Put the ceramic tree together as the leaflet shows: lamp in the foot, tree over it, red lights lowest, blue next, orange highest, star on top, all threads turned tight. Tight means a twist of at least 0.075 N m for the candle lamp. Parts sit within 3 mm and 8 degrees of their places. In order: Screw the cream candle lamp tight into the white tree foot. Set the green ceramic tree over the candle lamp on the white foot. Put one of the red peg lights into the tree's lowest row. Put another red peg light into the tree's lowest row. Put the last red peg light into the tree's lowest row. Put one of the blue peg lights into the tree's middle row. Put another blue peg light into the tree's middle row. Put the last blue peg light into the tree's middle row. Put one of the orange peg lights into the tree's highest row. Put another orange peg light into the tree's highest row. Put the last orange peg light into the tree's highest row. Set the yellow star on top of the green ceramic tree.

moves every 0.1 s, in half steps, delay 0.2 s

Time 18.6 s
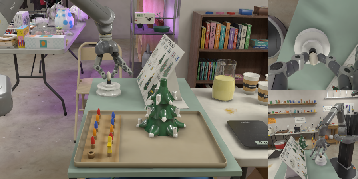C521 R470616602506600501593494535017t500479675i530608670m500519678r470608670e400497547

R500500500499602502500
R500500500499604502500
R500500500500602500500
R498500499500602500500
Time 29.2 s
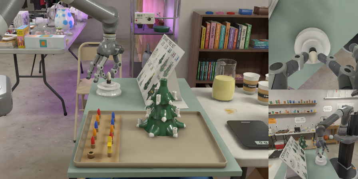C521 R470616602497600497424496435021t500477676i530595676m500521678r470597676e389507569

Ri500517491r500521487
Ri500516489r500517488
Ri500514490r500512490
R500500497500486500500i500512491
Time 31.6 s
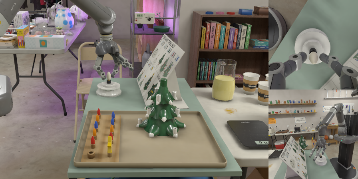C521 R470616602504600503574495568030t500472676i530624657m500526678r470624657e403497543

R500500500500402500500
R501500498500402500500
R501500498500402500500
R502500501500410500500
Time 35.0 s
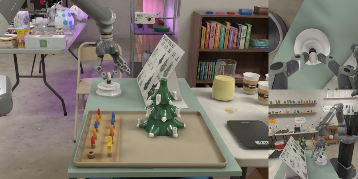C521 R470616602504600503589495545017t500479676i530596675m500519678r470597675e402497545

R498502499500600500500
R497502500500600500500
R497502500499600502500
R497502500499600502500
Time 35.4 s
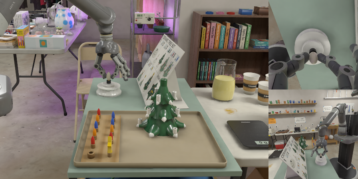C521 R471616602505600500598495480017t500479676i530595676m500519678r470595677e397499552

R497502500499598502500
R497502500499600502500
R497502500500600500500
R497502500500598500500
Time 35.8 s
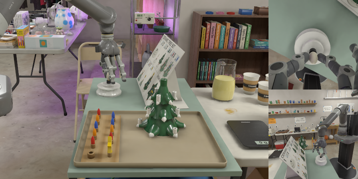C521 R471616602502600496547496412017t500479676i530595676m500519678r470594677e394502559

R497502500499598502500
R497502500499600502500
R496502502500590500500
R496502502500572500500
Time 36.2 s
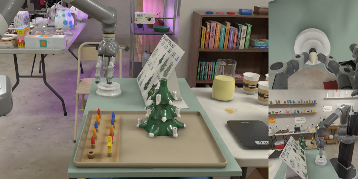C521 R471616602499600495472495404017t500479676i530595676m500519678r470594677e392505565

R496502502500548500500
R496502502500522500500
hold
hold
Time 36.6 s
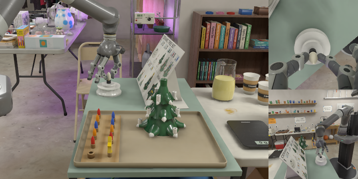C521 R471616602497600497425495434017t500479676i530595676m500519678r470594677e389508569

Rt500506498m500491497
Rt500502499m500497499
R498500503t500499500m500501500
Rt500498500m500502500
Rt500497500m500503500
Rt500496500m500504500
Rt500495500i500514493m500505500r500515492
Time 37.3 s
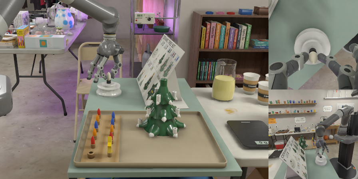C521 R471616602497600497424495436020t500477676i530595676m500521678r470594677e389508570

Ri500520489r500520488
Ri500522486r500521487
Ri500515489r500516489
Ri500511491r500512491
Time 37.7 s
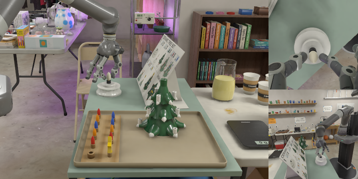C521 R470616602497600497424495435029t500473676i530606671m500525678r470605671e389508570

R498500499i500507494r500508494
R500500497500496500500i500505496
R500498497500474500500r500502498
R500500500500448500500r500501499
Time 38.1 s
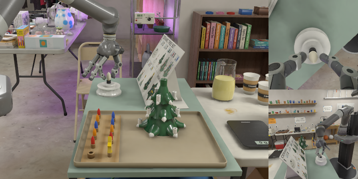C521 R470617602497600497424495435031t500472676i530622659m500526678r470622659e389508570

R500500500500424500500
R500500500500408500500r500503497
R500498500500402500500
R498500499500402500500
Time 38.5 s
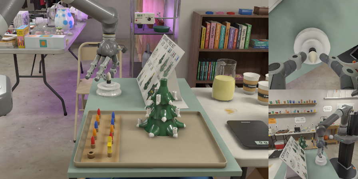C521 R470617602498600496453495412031t500472676i530625657m500526678r470622659e391506567

R498500499500400500500r500503497
R498500499500400500500
R500498500500402500500r500504496
R500500500500402500500
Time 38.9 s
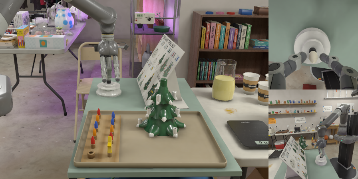C521 R470617602502600495528495404031t500472676i530625657m500526678r470622659e393502561

R498500499500402500500
R500498497500402500500
R500498497502402501500
R501500498502400501500
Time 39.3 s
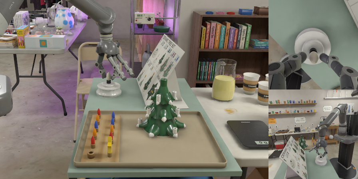C521 R470617602505600498587495451031t500472676i530625657m500526678r470622659e396499554

R501500498500400500500
R500500500500402500500
R500500500500402500500
R501500498500400500500
